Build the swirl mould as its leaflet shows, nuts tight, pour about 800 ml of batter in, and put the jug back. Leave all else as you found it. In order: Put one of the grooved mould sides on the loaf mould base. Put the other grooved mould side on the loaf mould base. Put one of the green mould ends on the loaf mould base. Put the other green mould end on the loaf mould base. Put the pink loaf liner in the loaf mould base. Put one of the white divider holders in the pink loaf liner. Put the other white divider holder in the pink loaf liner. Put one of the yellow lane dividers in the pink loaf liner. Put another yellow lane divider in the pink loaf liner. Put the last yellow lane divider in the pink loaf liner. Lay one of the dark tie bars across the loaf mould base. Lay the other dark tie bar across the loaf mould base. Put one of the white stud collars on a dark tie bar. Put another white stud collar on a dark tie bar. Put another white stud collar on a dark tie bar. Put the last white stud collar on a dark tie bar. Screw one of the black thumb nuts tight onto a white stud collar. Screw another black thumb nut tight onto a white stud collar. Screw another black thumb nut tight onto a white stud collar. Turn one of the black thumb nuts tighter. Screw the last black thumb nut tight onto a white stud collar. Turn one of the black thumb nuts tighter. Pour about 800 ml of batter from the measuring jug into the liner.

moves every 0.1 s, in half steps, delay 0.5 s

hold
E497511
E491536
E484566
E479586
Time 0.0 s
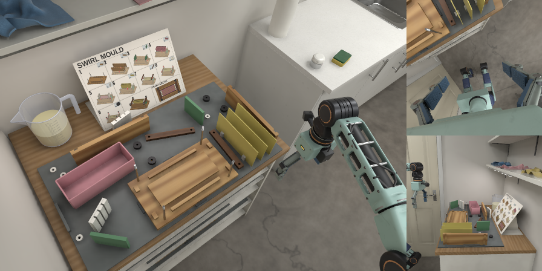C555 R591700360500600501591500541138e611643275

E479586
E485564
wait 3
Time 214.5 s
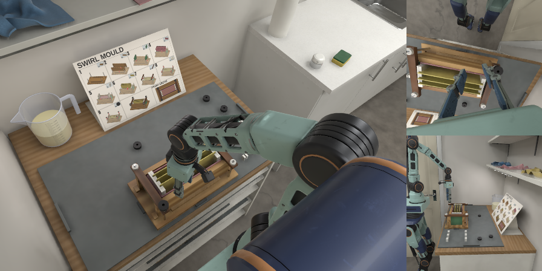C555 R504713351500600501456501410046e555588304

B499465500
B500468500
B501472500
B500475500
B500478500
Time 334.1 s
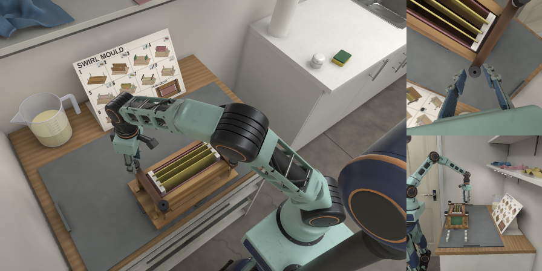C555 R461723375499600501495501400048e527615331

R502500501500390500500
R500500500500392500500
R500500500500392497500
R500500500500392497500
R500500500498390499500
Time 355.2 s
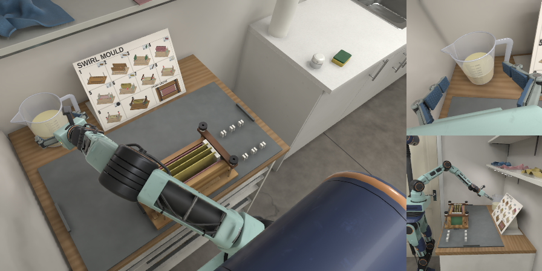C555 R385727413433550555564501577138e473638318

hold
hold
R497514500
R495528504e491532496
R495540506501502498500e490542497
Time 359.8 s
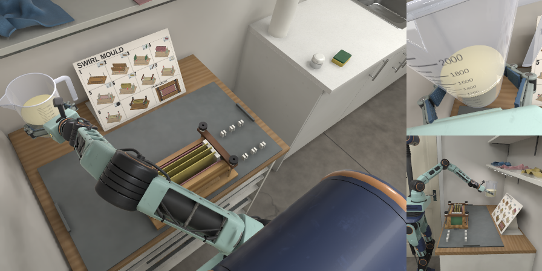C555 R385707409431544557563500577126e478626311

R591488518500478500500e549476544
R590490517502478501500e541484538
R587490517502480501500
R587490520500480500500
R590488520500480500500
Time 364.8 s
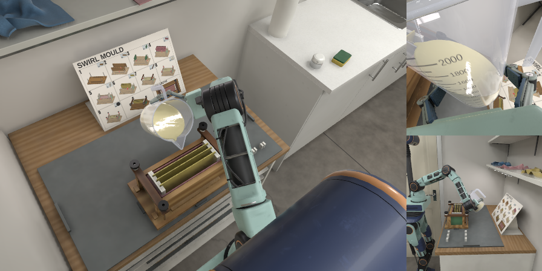C555 R479720418409530473459428556127e525641372

R503488500505498504500
R503490500503500502500
R501492498502500501500
hold
hold
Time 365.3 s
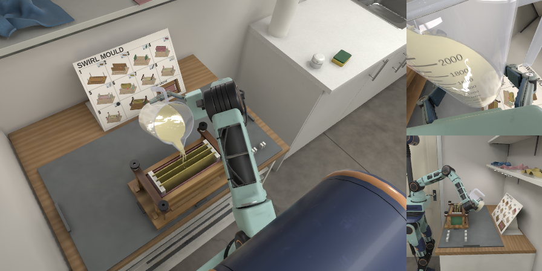C555 R478718418407527474463422550127e525641373

hold
R503494500500500500500
hold
hold
hold
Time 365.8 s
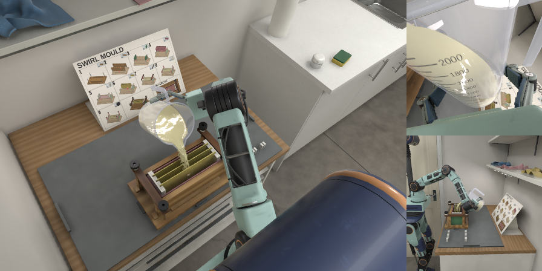C555 R478718418407526474464420548127e526641372

hold
R502494497500500500500
hold
hold
R500496500499500502500
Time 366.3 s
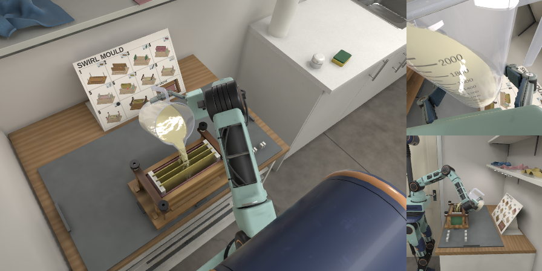C555 R478717418407526475465419547127e526641372

hold
R501494498
hold
R501494498500500500500
hold
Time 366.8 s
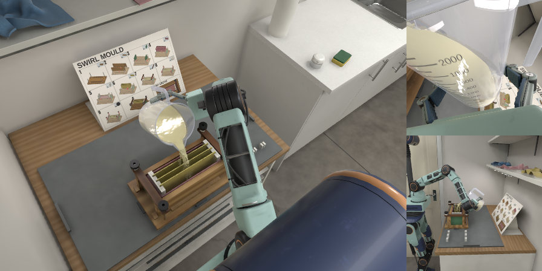C555 R478717418407525475465419547127e526641372

hold
hold
R503494500500500500500
hold
hold
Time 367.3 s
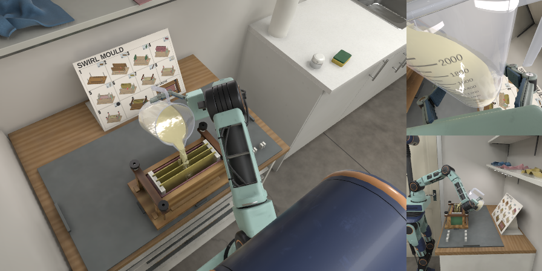C555 R478717418406525475466418546127e526640372

hold
R501496498500500500500
hold
R501494498
hold
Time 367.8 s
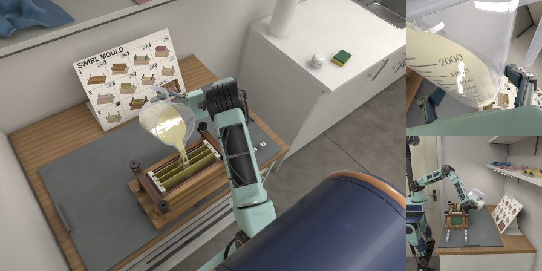C555 R478717418406525475466418546127e526640372

R501494498500500500500
R501496498
hold
hold
hold
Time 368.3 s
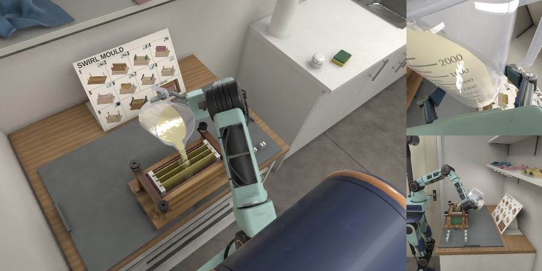C555 R478717418406525475466417545127e526640372

hold
hold
hold
hold
hold
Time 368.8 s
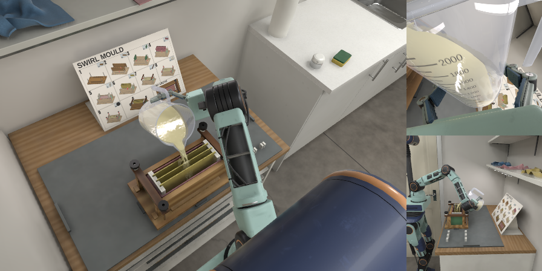C555 R478717418406525475467417545127e526640372

hold
hold
hold
hold
R501492498502500501500
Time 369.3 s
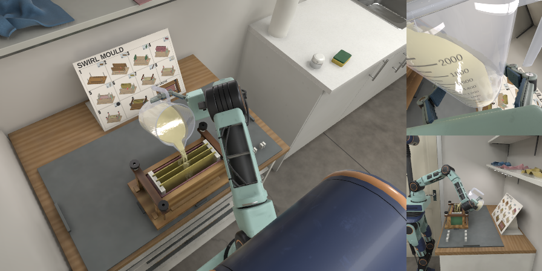C555 R478717418406525475467417545127e526640372

R501488498505500504500
R502488497
R501490498502500504500
R503492500
R503494500
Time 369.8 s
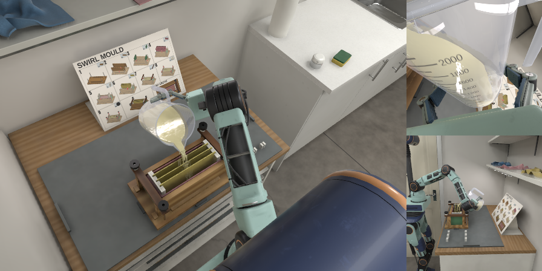C555 R478717418406525475467417545127e526640372

R501494498500500500500
hold
R501494498502500501500
hold
R503494500
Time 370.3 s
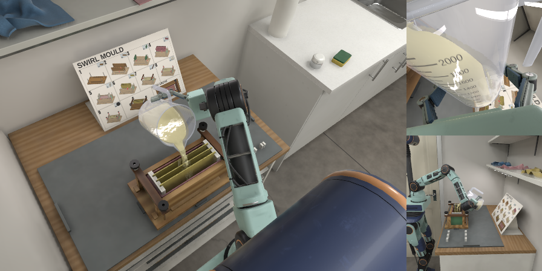C555 R479715418405522476469414542127e527639372

R501494498500500500500
hold
hold
R501494498500500500500
hold
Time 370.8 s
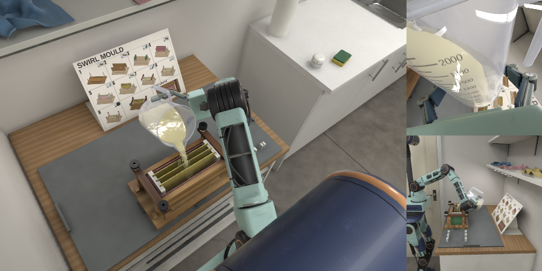C555 R479714418405522477470414540127e527639372

R501494498502500501500
hold
hold
R501494498
R501494498500498500500
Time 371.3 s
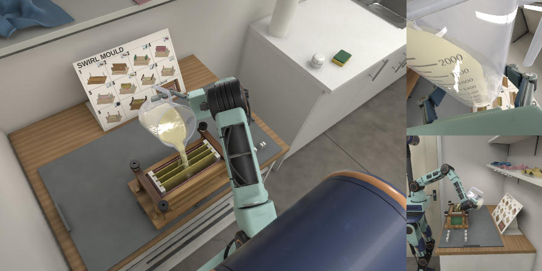C555 R479714418405522477471413539127e527638372

R503494500
R503496500500500503500
R501494498
hold
R501494498500500500500
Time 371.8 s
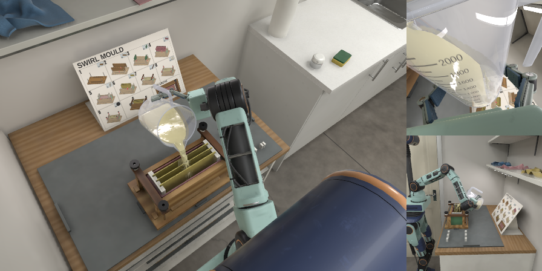C555 R479713417405521477471412538127e527638372

hold
R501494498502500501500
hold
R501494498
R501494498500500500500
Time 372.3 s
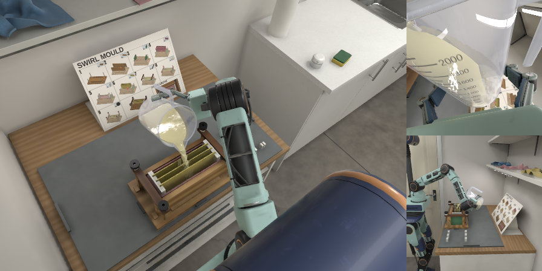C555 R479713417405520477473411537127e528638372

Re510494500
R501494498500500500500
R503494500502500501500e514494501
Re512496501
R503494500
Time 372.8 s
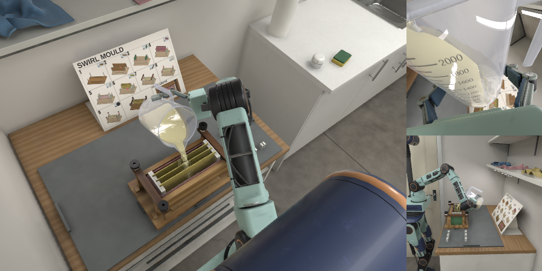C555 R479712417405519477473411536127e528638372

R501494498500500500500
R501494498502500501500
R501494498
hold
R500494497500500500500
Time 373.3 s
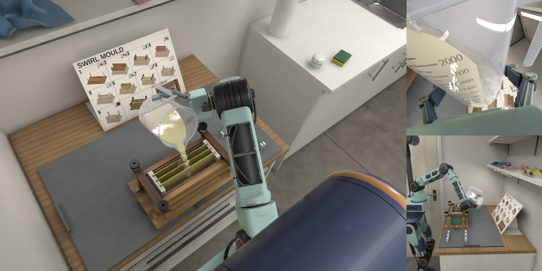C555 R479711417404519478474410535127e530637372

R501494498502500501500
R501494498
hold
R501494498502500501500
hold
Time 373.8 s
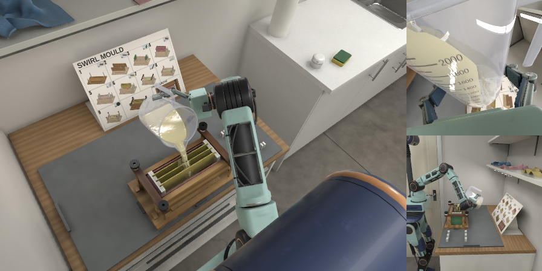C555 R479711417404518478475409534127e531636371

R501494498
R501494498499500502500
R501494498500500503500
R501496498502500501500
R501496498
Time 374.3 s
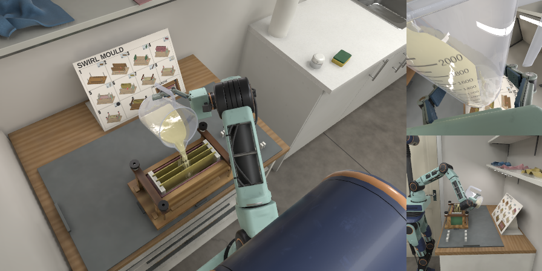C555 R479710417404517479476408531127e531636371

R501494498502500501500
hold
R501494498
hold
hold
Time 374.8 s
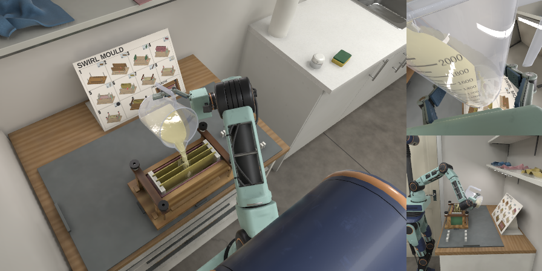C555 R479709417404516479478407530127e531635371

hold
hold
hold
hold
hold
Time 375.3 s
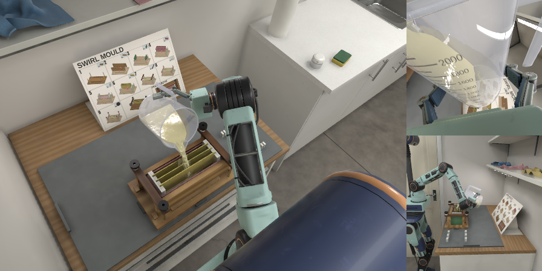C555 R479708416404516479478407530127e531635371

hold
hold
hold
hold
hold
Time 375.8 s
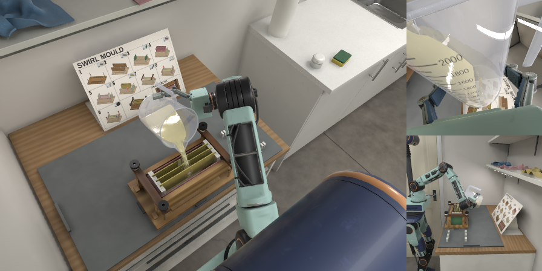C555 R479708416404516479478407530127e531635371

hold
hold
R500502500497500498500
R499508502495500496500
R498514503492500494500
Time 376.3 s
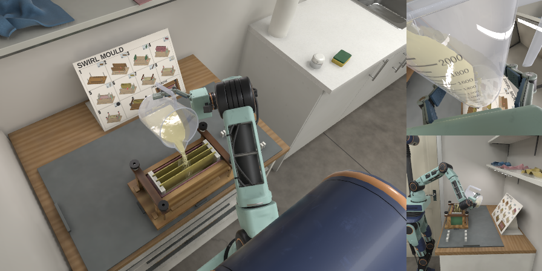C555 R479708416404516479478407530127e531635371

R496518505487500490500
R496522505484500488500
R496524505482500487500
R498524503481500486500
R499522502482500487500
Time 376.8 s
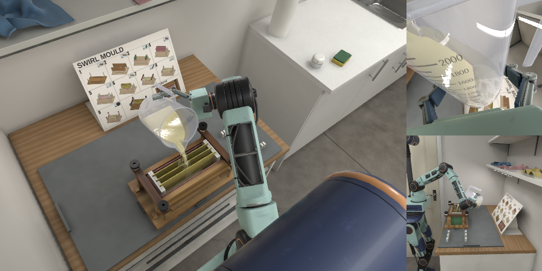C555 R479710417404517479477408532127e531635371

R502518501485502486500
R502512501487502488500
R500504500
R498500499497500498500
R500498500
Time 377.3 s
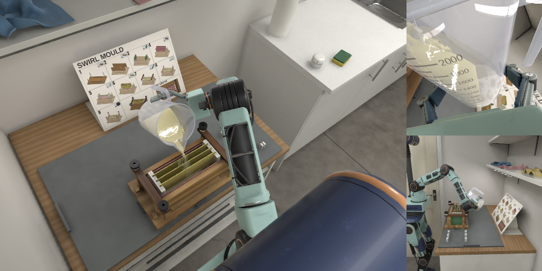C555 R478716418406524474466418545127e529639373

hold
hold
hold
hold
hold
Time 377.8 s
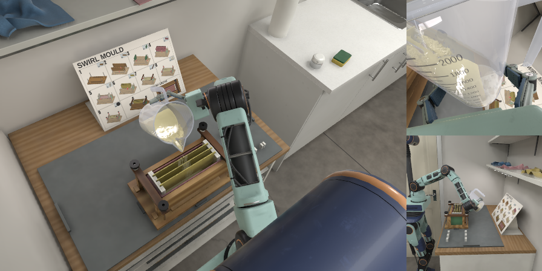C555 R478719418408529473461424552127e528640373

R504498501492502497500
R509498504486506492500
R513496510480510487500
R516496512476514482500
R518500513473516483500
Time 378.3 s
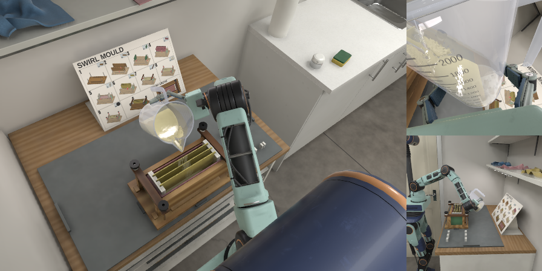C555 R478719418408529473461424552127e528640373

R520504513472518484500
R520510513472520484500
R519510514471520486500
R517510510470518487500
R516512509470518487500
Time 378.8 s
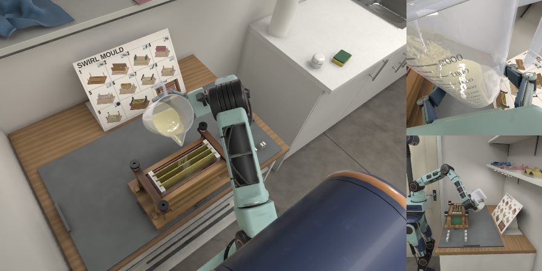C555 R481719420409534476459438567127e528639372

R514514505471520489500
R510512503470520490500
R506510502469518492500
R499506502469518492500
R478484499478520493500
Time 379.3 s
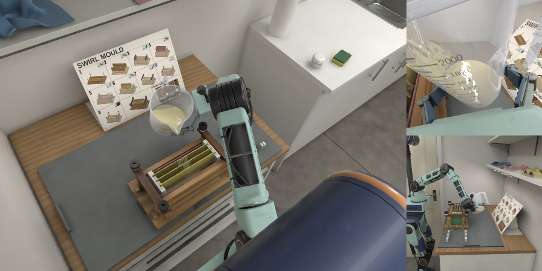C555 R486722424410540481466465587127e528638372

R459456492487520498500
R441432486494518498500
R434424485498516499500
R426420485500516500500
R425426484500518503500
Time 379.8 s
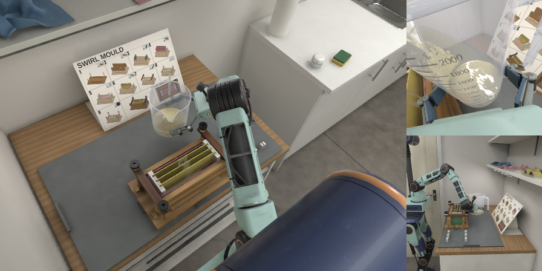C555 R487725425411543485481495598126e528638372

R420440483500520503500e473448433
R410452483499522502500
R404470481500522500500
R403482480500522500500
R401492479500524500500
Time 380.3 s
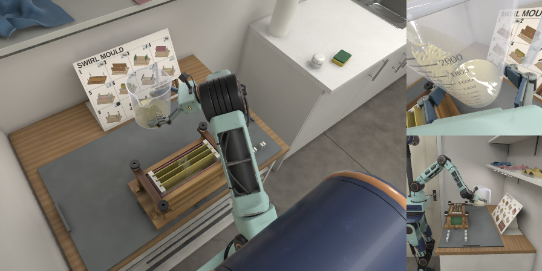C555 R470707421410544499498499600126e521621358

R400496478502524501500
R400498478502524501500
R398498479500526500500
R400496480500524500500e455504454
R401496479502524501500
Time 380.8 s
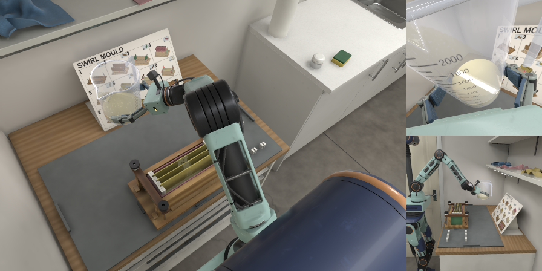C555 R441699416412544520522500597127e512609338

R398496479502524501500
R397498478500524500500
R400506483500524500500
R404518491502522501500
R410538503503516502500
